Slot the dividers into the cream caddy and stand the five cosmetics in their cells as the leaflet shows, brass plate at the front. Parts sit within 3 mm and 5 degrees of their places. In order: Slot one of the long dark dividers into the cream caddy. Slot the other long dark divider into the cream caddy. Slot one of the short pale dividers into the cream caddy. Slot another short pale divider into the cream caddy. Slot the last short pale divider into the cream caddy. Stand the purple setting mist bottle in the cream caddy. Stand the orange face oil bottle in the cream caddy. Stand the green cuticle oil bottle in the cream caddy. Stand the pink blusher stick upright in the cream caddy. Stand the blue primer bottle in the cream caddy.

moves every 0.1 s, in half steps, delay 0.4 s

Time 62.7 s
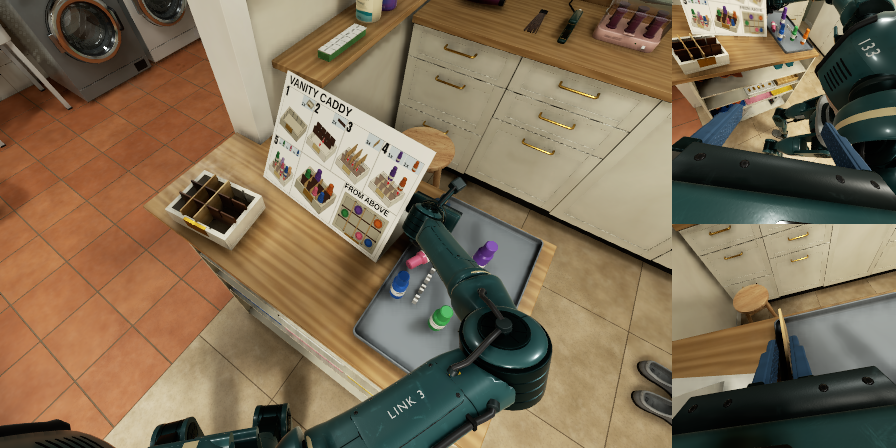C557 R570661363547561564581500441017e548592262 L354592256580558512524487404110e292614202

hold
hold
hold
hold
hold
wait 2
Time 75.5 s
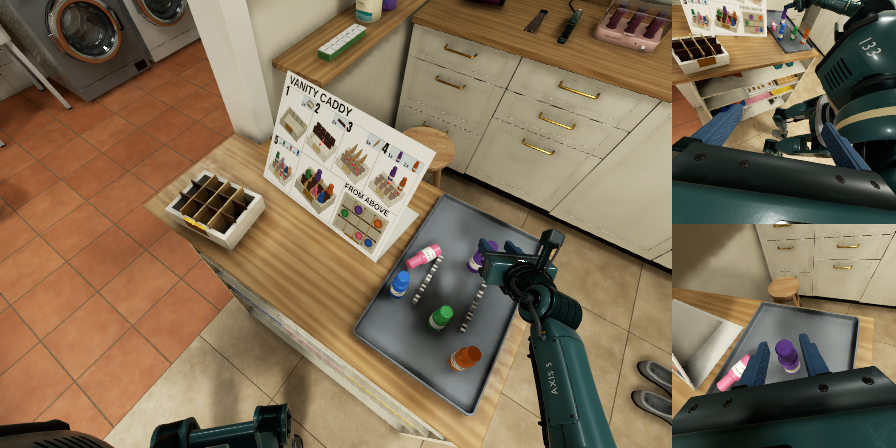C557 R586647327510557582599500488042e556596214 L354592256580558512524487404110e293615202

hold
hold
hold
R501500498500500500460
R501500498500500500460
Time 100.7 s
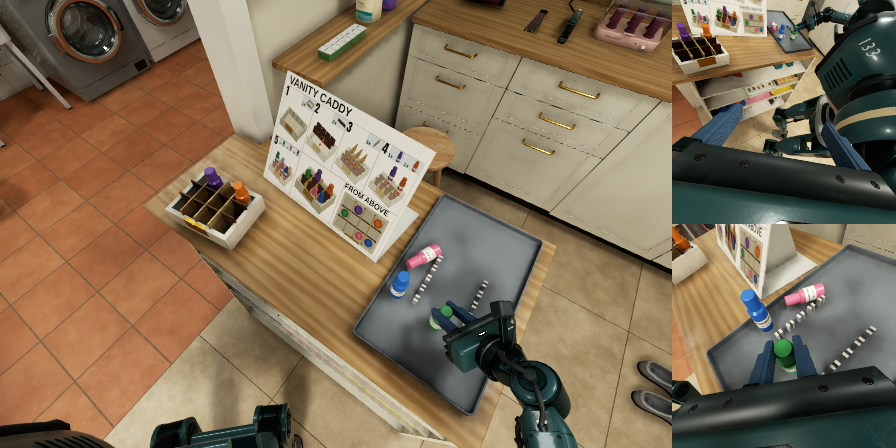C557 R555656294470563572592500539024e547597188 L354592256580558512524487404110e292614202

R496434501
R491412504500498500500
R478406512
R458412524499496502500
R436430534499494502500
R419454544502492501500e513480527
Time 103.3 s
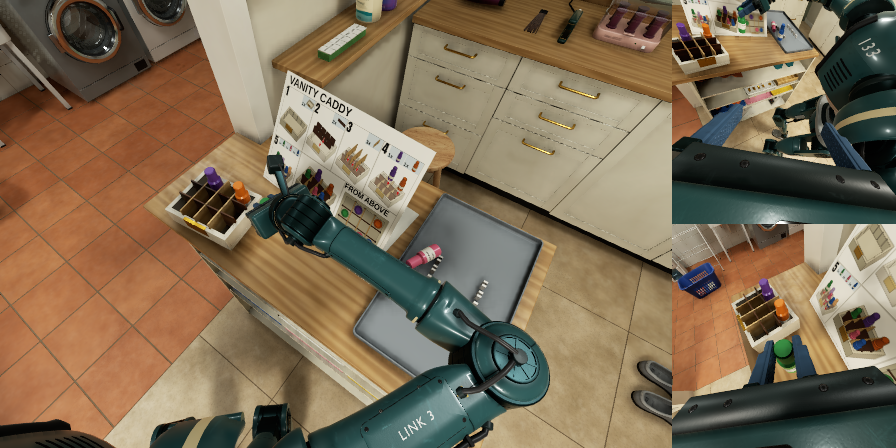C557 R460630345450563560577500564024e544602268 L354592256580558512524487404110e292614202

R407504549502492501500e421510561
R412504546500492500500
R429504538500494500500
R451504528
R472500517502498501500
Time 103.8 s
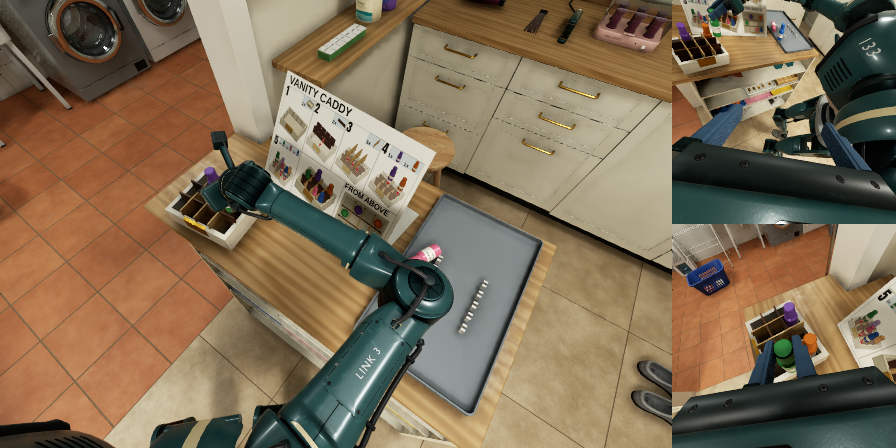C557 R431631361445563555571500570024e523606288 L354592256580558512524487404110e292614202

R490500507
hold
hold
hold
hold
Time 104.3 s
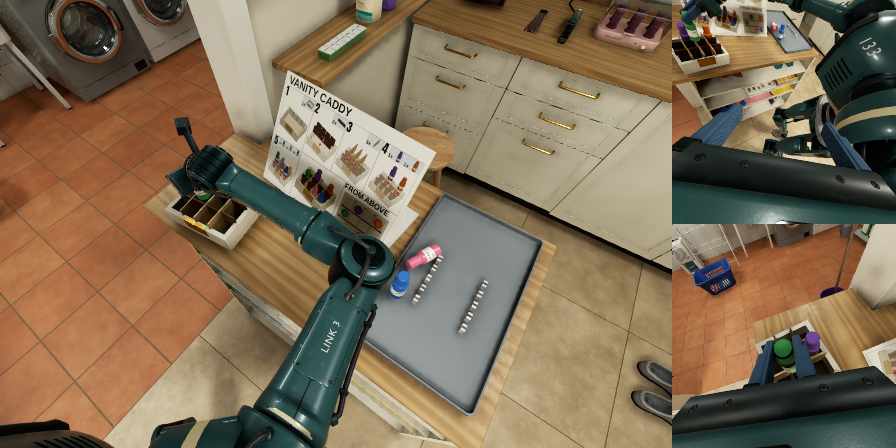C557 R419632367443563554569500573024e510607295 L354592256580558512524487404110e293614202

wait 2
R479504517
R458508532
R447510539
R452510538
R466516526
R482524514
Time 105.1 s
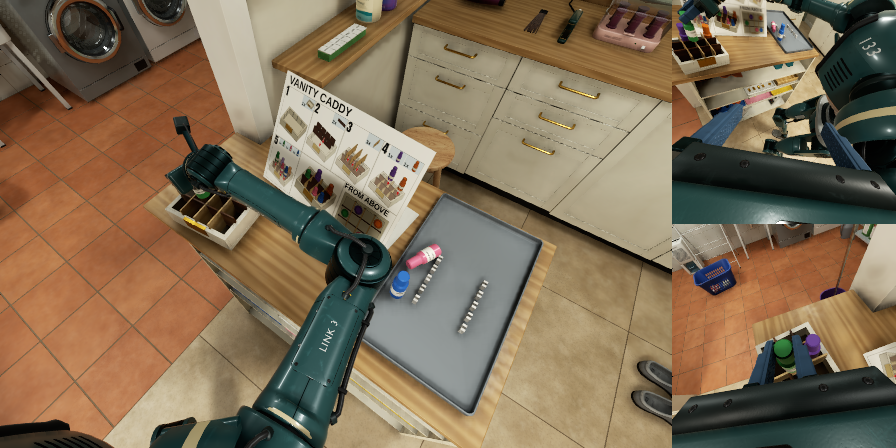C557 R414633371443563553569500573024e505607297 L354592256580558512524487404110e293614202

R492534506
R499540502
R501542498
R500542500
R500544500
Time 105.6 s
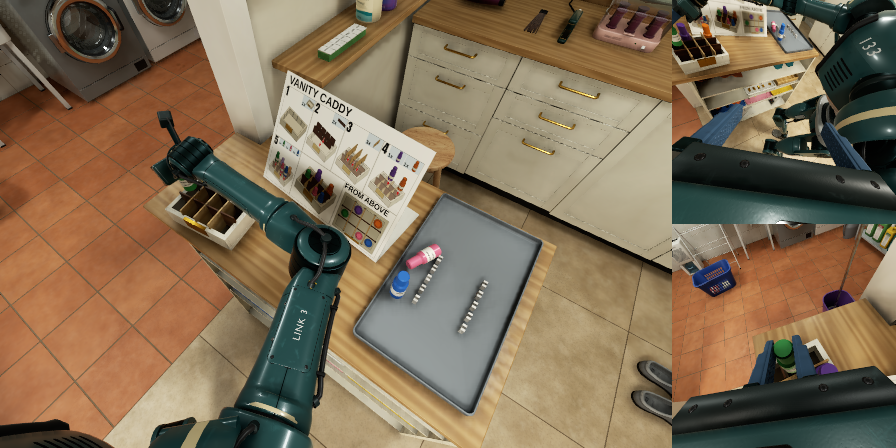C557 R406638377443563554569500573024e495609300 L354592256580558512524487404110e293614202

R500544500
R500534500
R500520500
R501508498
hold
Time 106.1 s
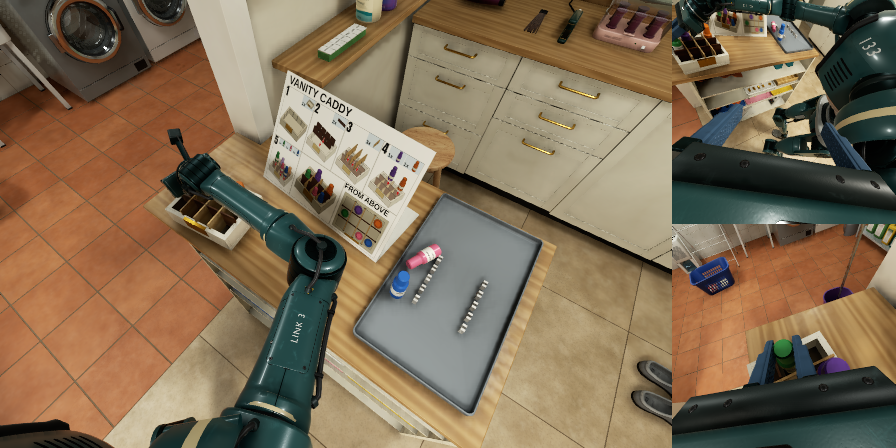C557 R406650377443563554569500573024e494615298 L354592256580558512524487404110e293614202

hold
R500502500
R500502500498500499514
hold
hold
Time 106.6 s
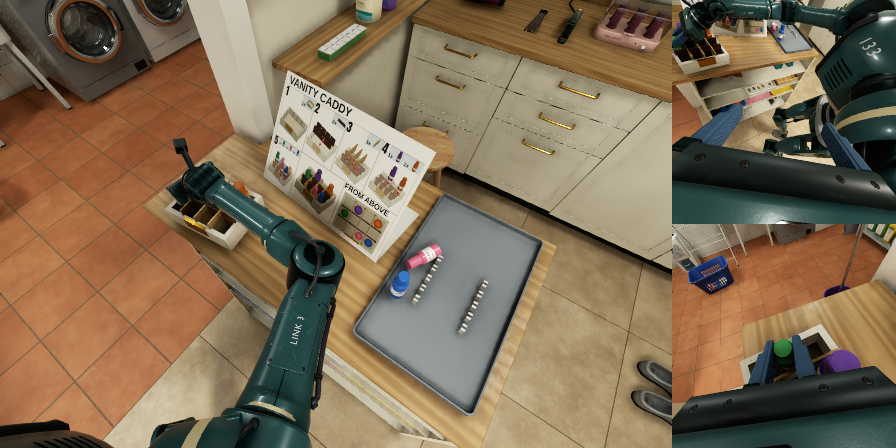C557 R406654377443562554569500573024e493616298 L354592256580558512524487404110e293614202

R500500500
R500496500
R500474500
R502448501
R512426493499498498500
R528418483495492495500
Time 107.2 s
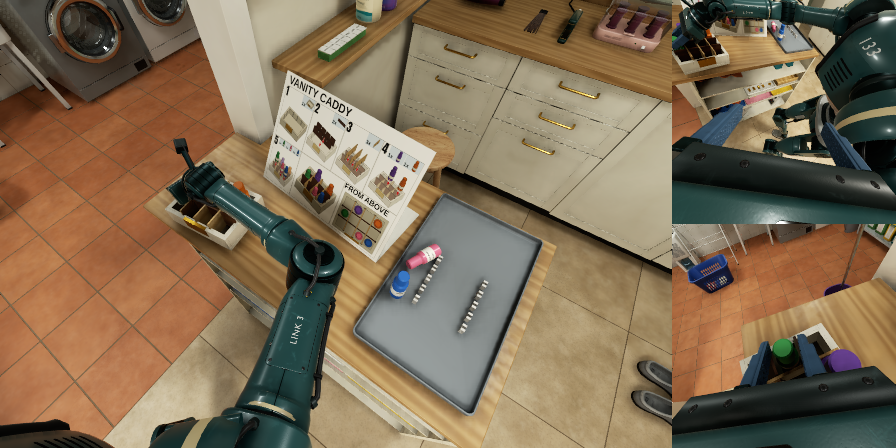C557 R406654377443563553569501573038e493616298 L354592256581558512524487404110e293614202

R553440467491484489500
R578472453488476484500
R590494444486474482500
R593506443487472480500
R593512443489472478500
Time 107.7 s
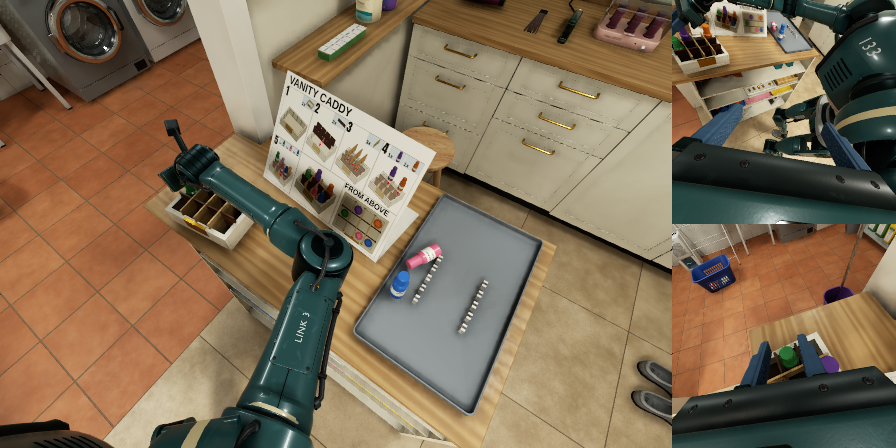C557 R411637374443566550566500575038e501607298 L354592256581558512524487404110e293614202

R595514444489472478500
R597512444490472476500
R599512445490472476500e552478469
R600512449492472475500
R603512452494472476500
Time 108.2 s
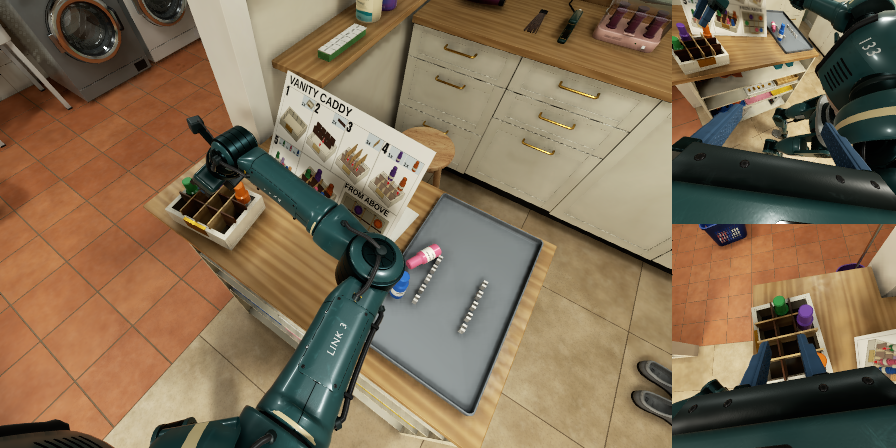C557 R435637359447580529546498589038e519604291 L354592256581558512524487404110e293614202

R604512455494472476500
R605512459496472476500
R606510463498474477500
R607510466498474477500
R609510468498474477500
